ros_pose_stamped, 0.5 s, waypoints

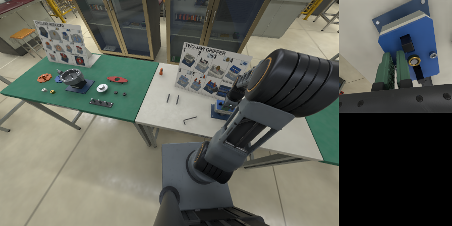R 360 -189 99, 1 -1 -100, 88 -47 1, 8. Base. Camera 7 163 661, 51 -3 -86, -5 -100 0
pose: {position: {x: 0.3604, y: -0.1888, z: 0.0987}, orientation: {x: 0.857, y: 0.516, z: 0.002, w: 0.004}}
gripper: {position: 0.0081}
base: {forward: 0.0000, left: 0.0000, turn_left: 0.000}

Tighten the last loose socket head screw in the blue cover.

pose: {position: {x: 0.3604, y: -0.1888, z: 0.0967}, orientation: {x: 0.857, y: 0.516, z: 0.002, w: 0.004}}
gripper: {position: 0.0230}
base: {forward: -0.0001, left: 0.0000, turn_left: 0.001}
